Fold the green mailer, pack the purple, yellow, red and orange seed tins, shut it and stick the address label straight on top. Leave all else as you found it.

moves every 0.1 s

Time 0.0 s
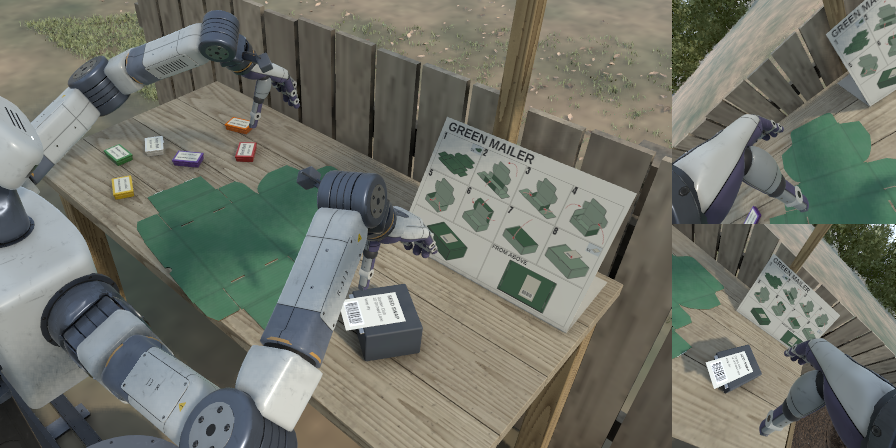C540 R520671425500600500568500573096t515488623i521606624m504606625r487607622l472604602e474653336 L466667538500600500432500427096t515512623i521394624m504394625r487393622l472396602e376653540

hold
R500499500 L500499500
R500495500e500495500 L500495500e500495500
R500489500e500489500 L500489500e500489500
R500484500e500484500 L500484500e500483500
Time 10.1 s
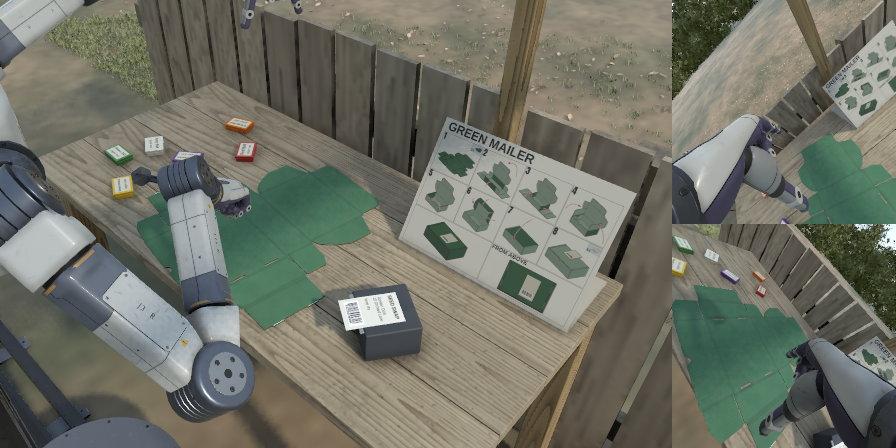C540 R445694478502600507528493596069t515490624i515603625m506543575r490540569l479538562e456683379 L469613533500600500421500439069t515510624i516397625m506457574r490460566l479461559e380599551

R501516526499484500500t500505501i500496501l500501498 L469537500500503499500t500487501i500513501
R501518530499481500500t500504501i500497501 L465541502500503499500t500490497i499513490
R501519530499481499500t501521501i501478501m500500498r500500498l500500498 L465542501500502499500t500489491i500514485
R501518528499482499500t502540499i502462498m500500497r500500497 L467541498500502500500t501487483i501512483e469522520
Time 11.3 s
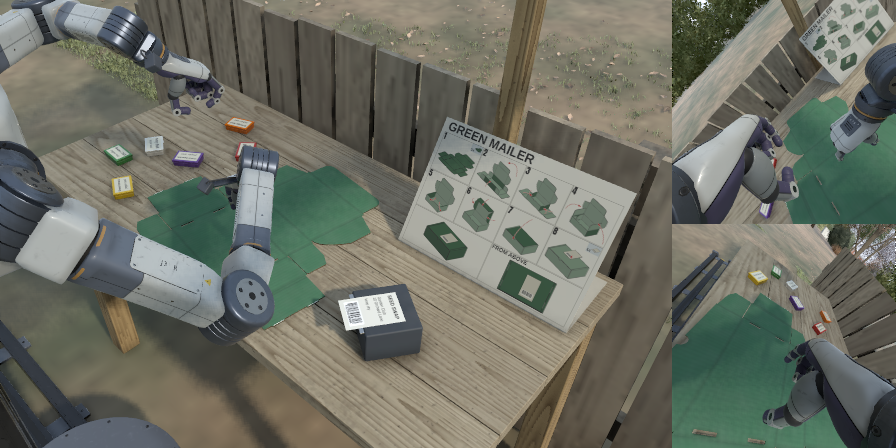C540 R446719514500600500452500588055t515499624i515595625m506544574r490540566l479539559e460681413 L426666532504600502414505449020t516478607i517429607m506457574r490460566l479461559e339630573

R500536510500493500500 L467541497500502500500t500499500i500501500m500500501
R500537504 L469543494500502500500
R500530500 L472544490501501499500m500500501
R500515499 L476545486501499499500i500499500
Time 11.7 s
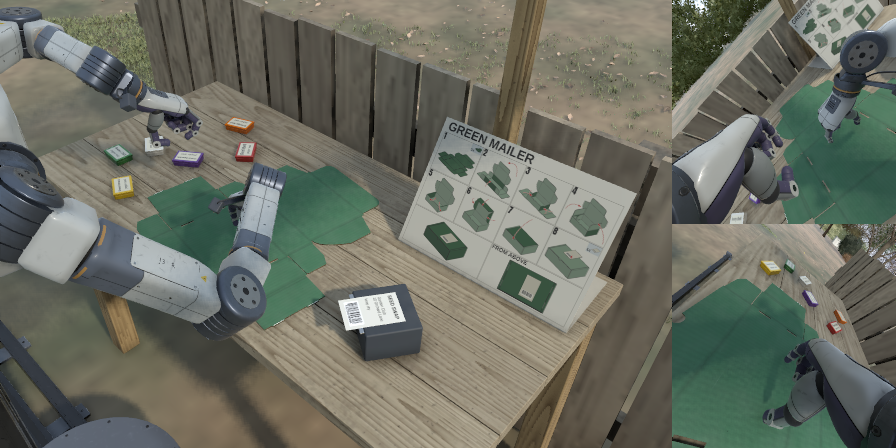C540 R446733516500600500446500584055t515499624i515595625m506544574r490540566l479539559e456685417 L413684530505600503413506451018t517477606i517430607m506457575r490460566l479461559e326638572

L480546482501498499500
L484546477501497499500e504529493
L488545474501496498500e511532491
L490545472501496498500e515536488
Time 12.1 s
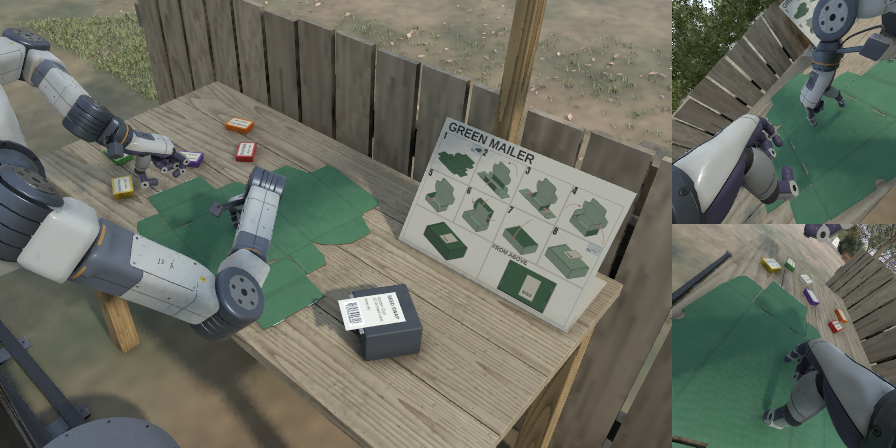C540 R446734516500600500446500584055t515499624i515595625m506544574r490540566l479539559e455685416 L405703521507600504415508448018t516477606i517430607m506457575r490460566l479461559e326651569

R500500500 L491544472501495499500e516539485
L492544472501495499500e515540482
L492544472501495498500e513540479
L491544471501495498500e511538477
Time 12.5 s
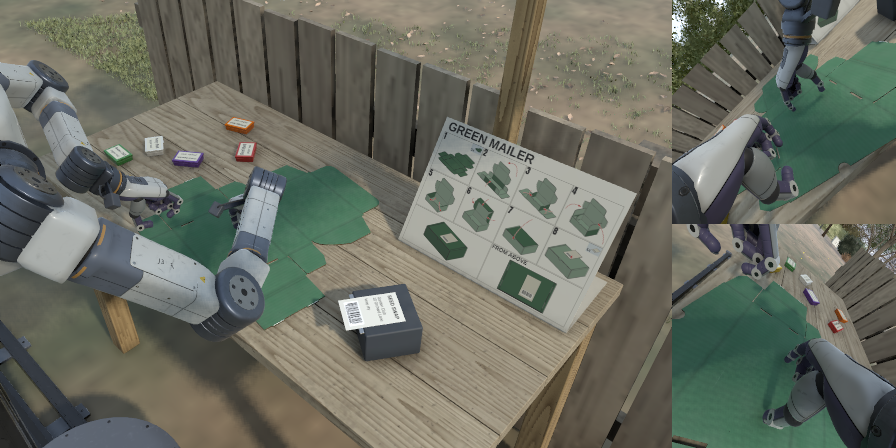C540 R446734516500600500446500584055t515499624i515595625m506544574r490540566l479539559e455685416 L401723509509599506419511442018t516477606i517430607m506457575r490460566l479461559e332668561

L492536476501496499500
L496518488
L499504497
hold
hold
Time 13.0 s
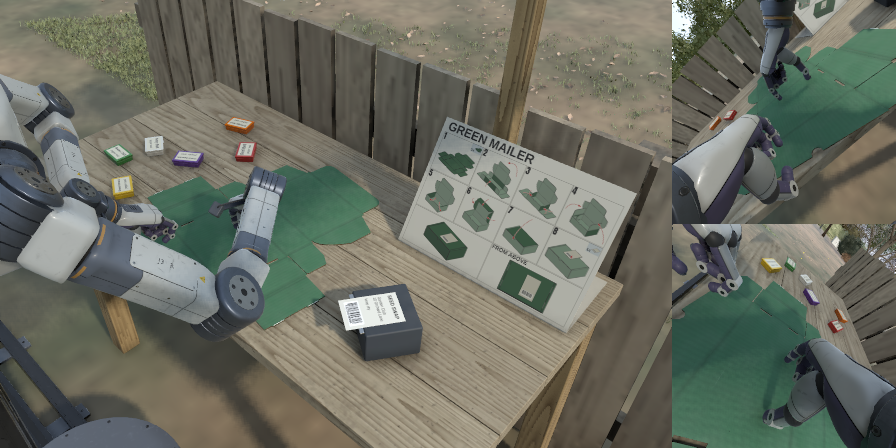C540 R446734516500600500446500584055t515499624i515595625m506544574r490540566l479539559e455685416 L399732502509599507421512439018t516477606i517430607m506457575r490460566l479461559e334676556

R500501500
R500504500
R500506500
R500507500
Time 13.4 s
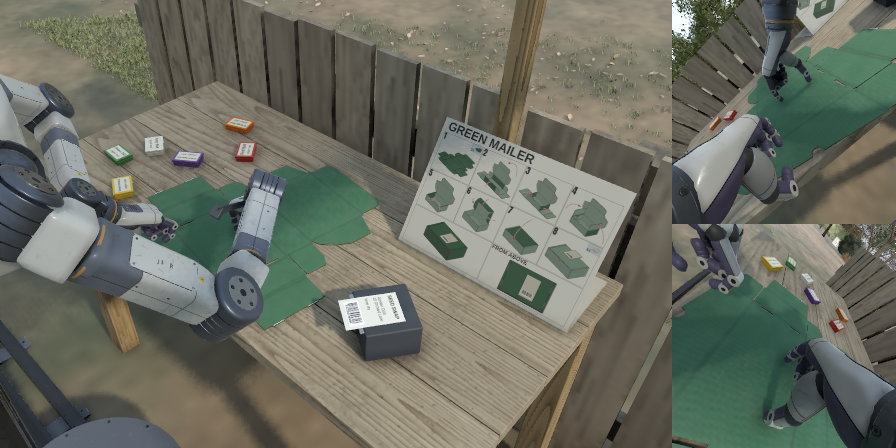C540 R446736516500600500446500584055t515499624i515595625m506544574r490540566l479539559e455685416 L399732502509599507421512439018t516477606i517430607m506457575r490460566l479461559e334676556

R500507500
R500507500
R500507500
R500510499i499500500
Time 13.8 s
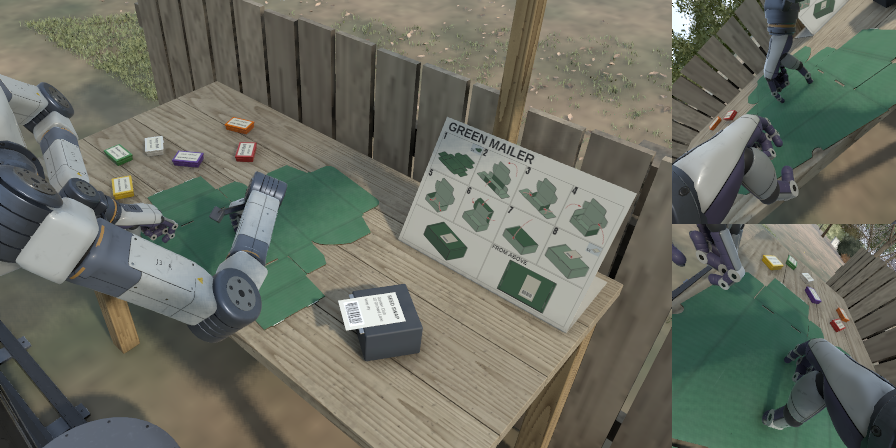C540 R446737516500600501446499584056t515498624i516594625m506544574r490540566l479539559e454686417 L399732502509599507421512439018t516477606i517430607m506457575r490460566l479461559e334676556

R500513499 L501501501
R501516499t499502501
R501517499i499502500
hold
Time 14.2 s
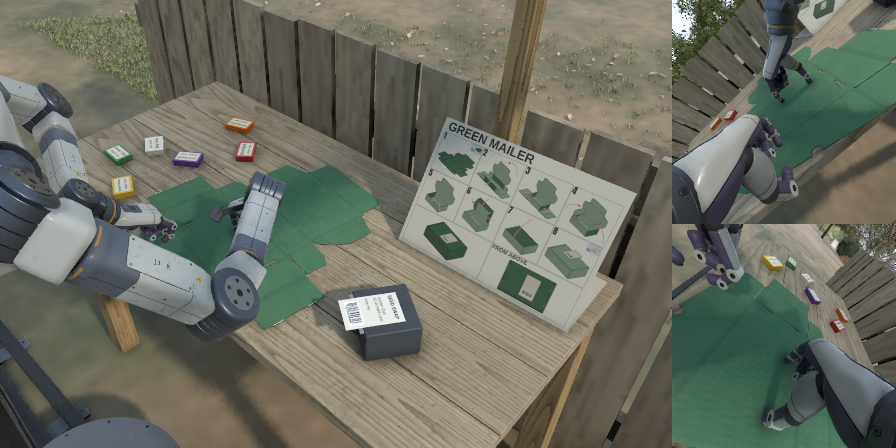C540 R446737517500600502446499584056t515496624i515592626m506544574r490540566l479539559e454686417 L399732502510599508421512439018t516477606i517430607m506457575r490460566l479461559e334676556

Rt499504501 L502501502500500500500
Rt499505501i499504499
R502518497t499506501i499505499
R502519497i499500500
R502521498t500510501i500495501m500500498r500500498l500500499
R502523498i500493501m500500497r500500497l501500497
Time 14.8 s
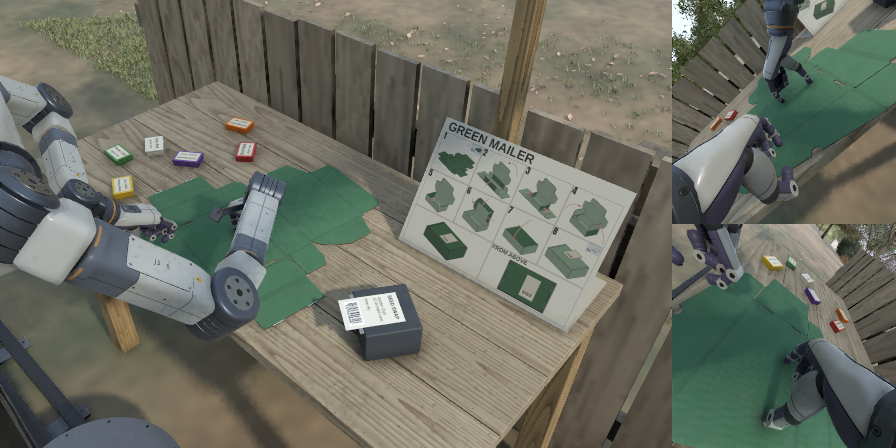C540 R446737517500600502446498584057t516496624i516591626m506544573r490540565l479539559e454686417 L399732502510599508421513439018t516477606i517430607m506457575r490460566l479461559e334676556

R502524497i500494500
R502525497i500495500m500500497r500500497
Rt500510501i500496500m500500497r500500497l500500498
Ri500498501m500500497l500500498
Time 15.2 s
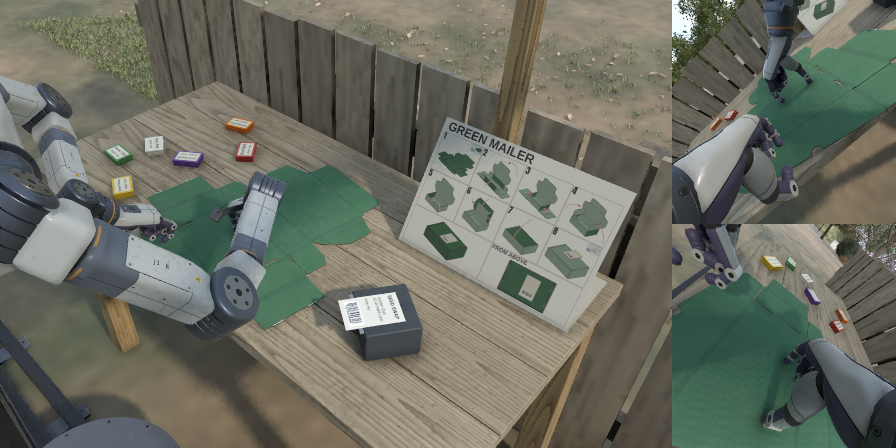C540 R446737517500600502446498584058t516495624i516590625m506544570r490540562l479539556e454686418 L399732502510599508421513439018t516477606i517430607m506457575r490460566l479461559e334676556

Rt499509501i499500500m501500497r500501498l500501498
Rt499508501m500500499
R502525496t499507501i499501500m500500501r499501500l500501501
Rm500500502r499500502l500500502
R502525496498500500500t499506501i499502500m500500502 L504507504
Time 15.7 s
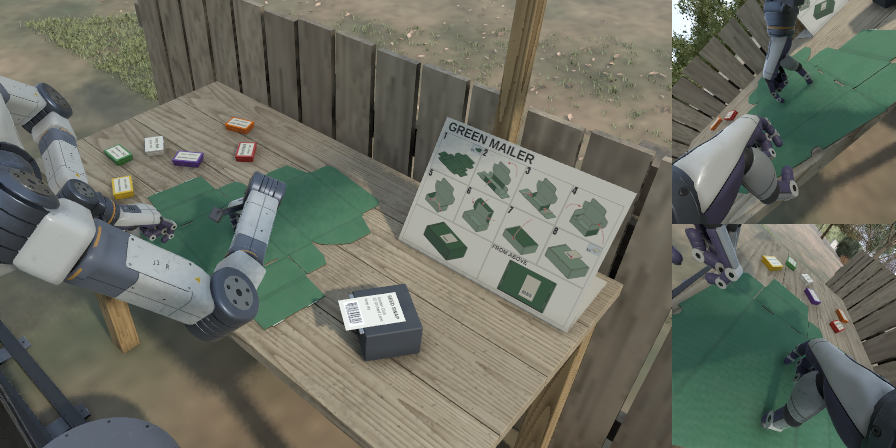C540 R446737517500600502446498584057t516495624i516591625m506544569r490541562l479540556e454686418 L399732502510599508421513439018t516477606i517430607m506457575r490460566l479461559e334676556

Rm500500502r500500502l500499502 L506519505
Rm500500502 L508526506
Rm500500502r500500502 L507525506e502504497
Rl501500501 L507518506
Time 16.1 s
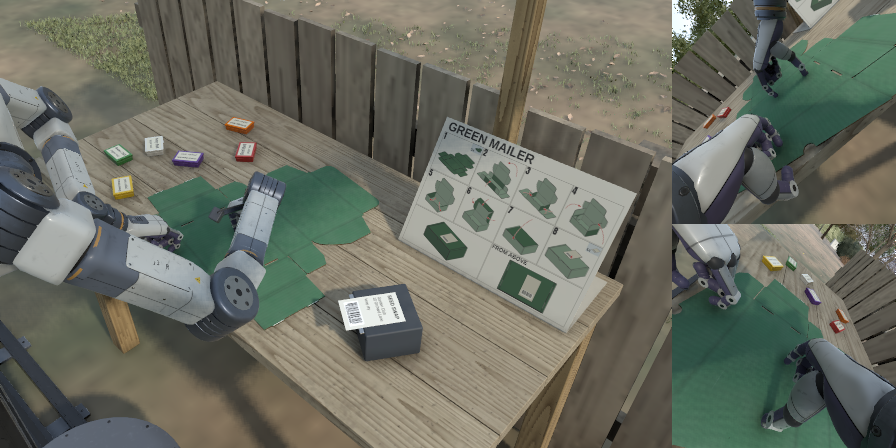C540 R446738517500600502446499584057t516495624i515591625m506544572r490541564l478539557e454686418 L401741503510599508421513439018t516477606i517430607m506457575r490460566l479461559e334678554

L509510507499500500500
Rm500500501 L511503509
L511502511
Rt500505501 L511499510t501500500
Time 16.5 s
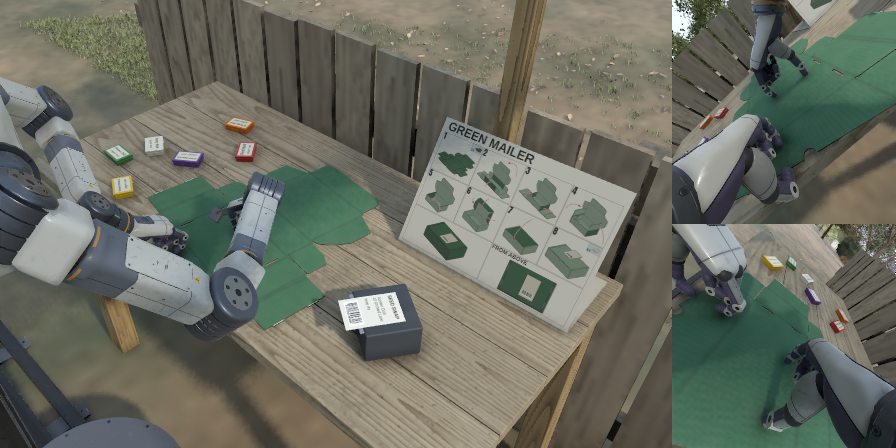C540 R445738517500600502446499584057t515495624i515591625m506544573r490541564l479539558e454686418 L403742505510599507421512440021t517479607i517430607m506457575r490460566l479461559e335677555

R503526497 L510493510
Rl500500501 L511486510t501496498
L513480511e506489508
L516476513t500493496
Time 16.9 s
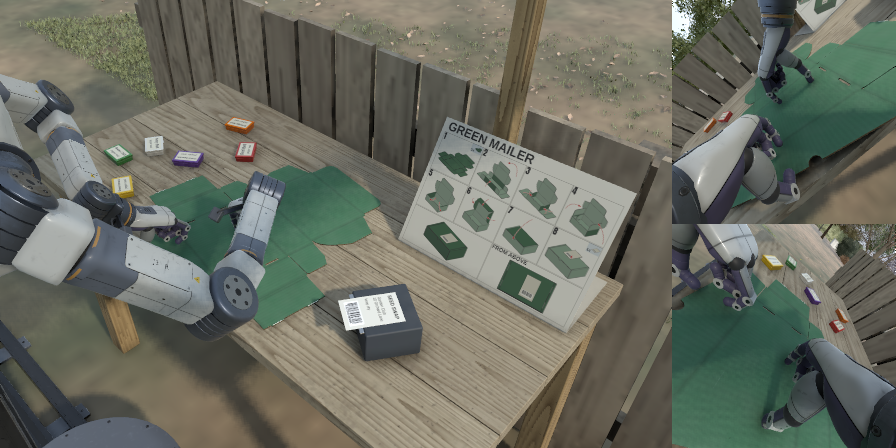C540 R446738517500600502446499584058t515495624i514591625m506544573r490541564l479539559e454686418 L406735507510599507422513439020t517478607i517430607m506457575r490460566l479461559e336675557

R502527495 L518476515
L517481513t500499500
L519485515500499501500t500501501
L521490518500496500500t500502501
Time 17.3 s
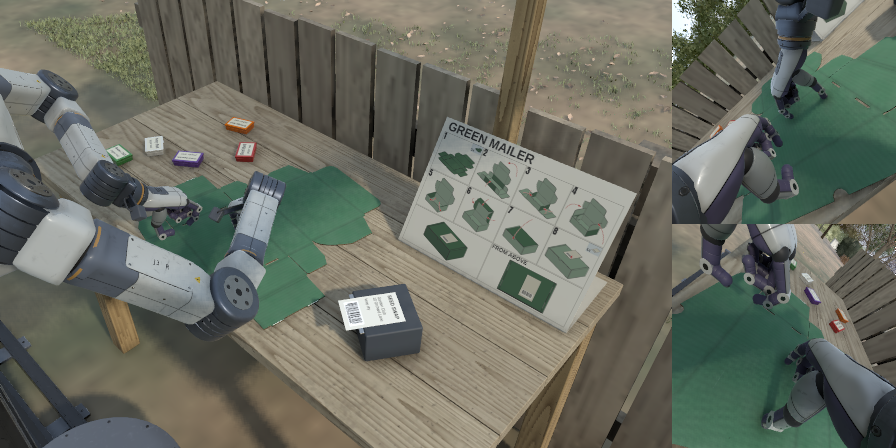C540 R446738517500600502446499584058t515495624i514591625m506544573r490541564l479539559e454686418 L413727513510599508422513438017t517476606i517430607m506457575r490460566l479461559e338670560

L523496521501491498500e512498499
L523501522503486497500e516503495
L522505521504483496500e517509491
L519509519505484496500
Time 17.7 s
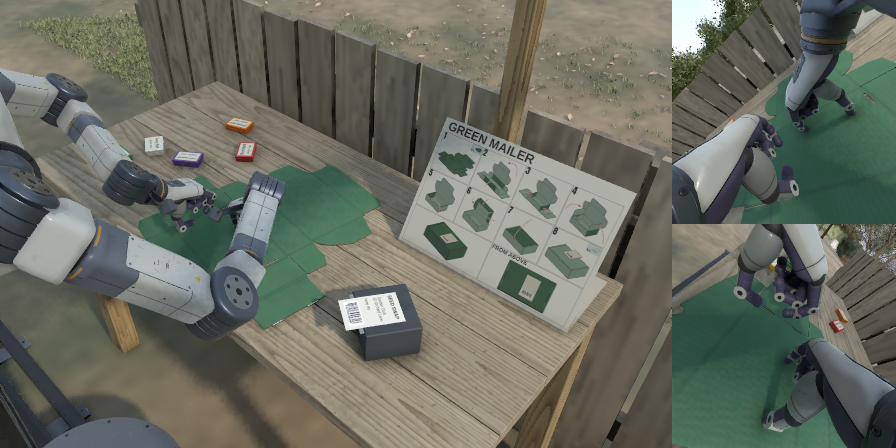C540 R446738517500600502446499584058t515495624i514591625m506544573r490541564l479539559e454686418 L421727521513598514437519425018t517477606i517430607m506457575r490460566l479461559e344671558

L519513519505485497500
hold
L498497498499504501500
L487488488497514502500
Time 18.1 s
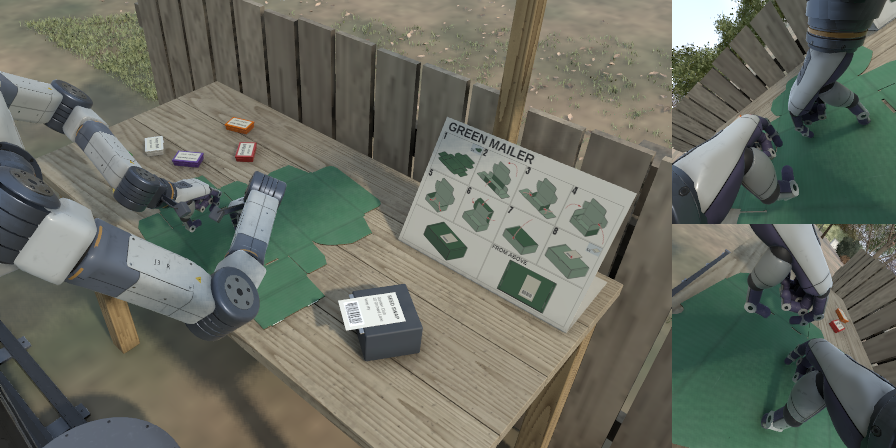C540 R446738517500600502446499584058t515495624i514591625m506544573r490541564l479539559e454686418 L423727522513598517440522423018t517477606i517430607m506457575r490460566l479461559e347674555

L484487485496518503500e484484515
L484490487495518504500
L485492492496518505500
L483494499496518505500
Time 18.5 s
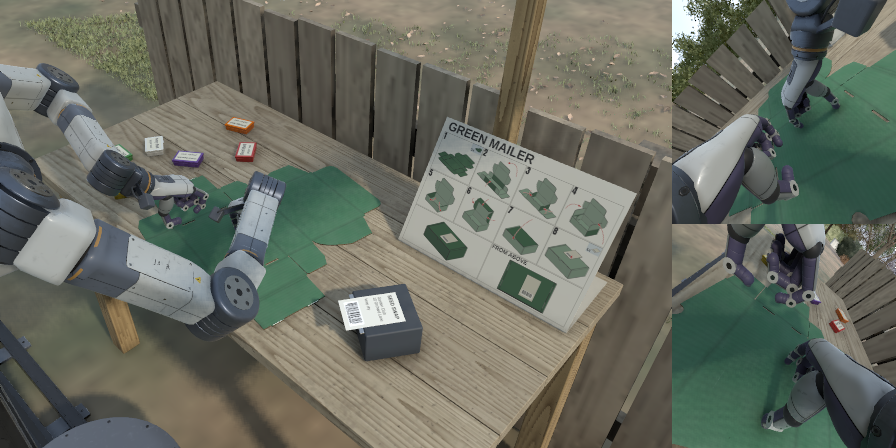C540 R446738517500600502446499584058t515495624i514591625m506544573r490541564l479539559e454686418 L415722516511599509421514440018t517477606i517430607m506457575r490460566l479461559e339667561

L481495507497518504500
L478496512497518504500
L478496514497518504500e460466513
L483497512497515504500r500500501
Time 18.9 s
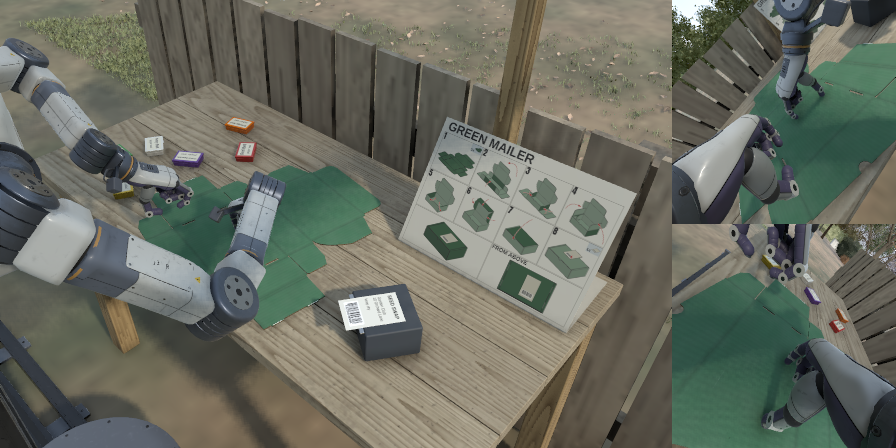C540 R446738517500600502446499584058t515495624i514591625m506544573r490541564l479539559e454686418 L404719520507600503408508462018t517477606i517430607m506457575r490460566l479461559e324655568

L493499508498508502500
hold
hold
hold
hold
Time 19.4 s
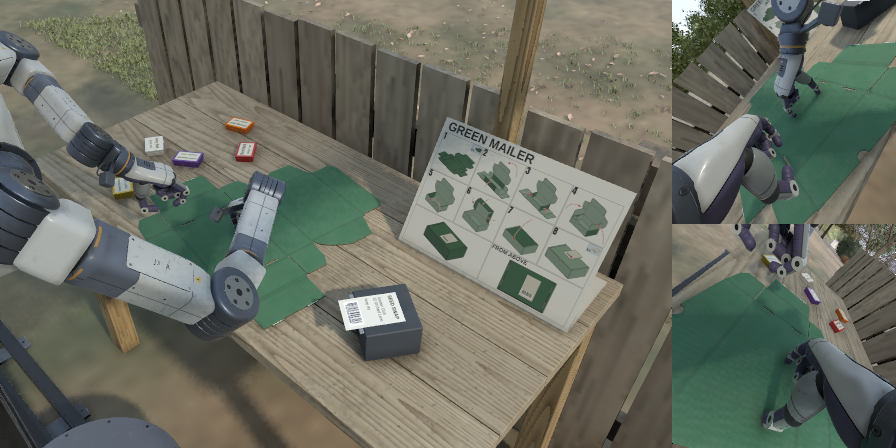C540 R446738517500600502446499584058t515495624i514591625m506544573r490541564l479539559e454686418 L403719521507600502406507466018t517477606i517430607m506457575r490460566l479461559e319651569

hold
L504503504
L505504505
hold
hold
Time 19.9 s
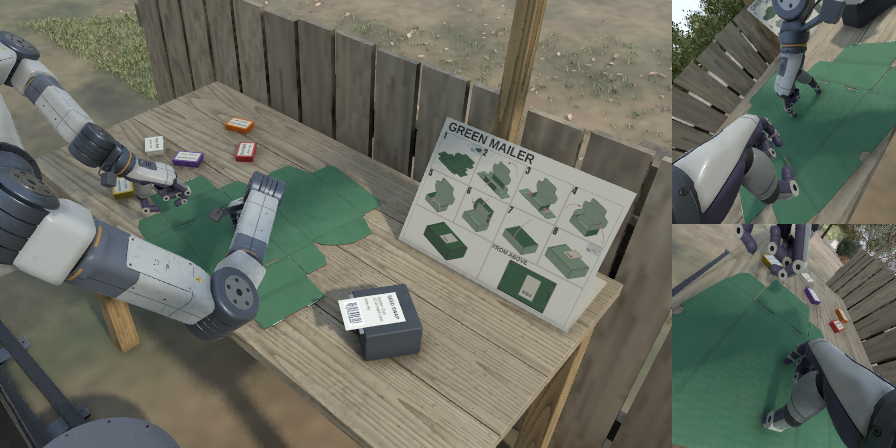C540 R446738517500600502446499584058t515495624i514591625m506544573r490541564l479539559e454686418 L404719521507600502406507466018t517477606i517430607m506457575r490460566l479461559e319651569

L503504501500499500500
L501514492501494500500
L499524482501490499500
L498529476501487499500
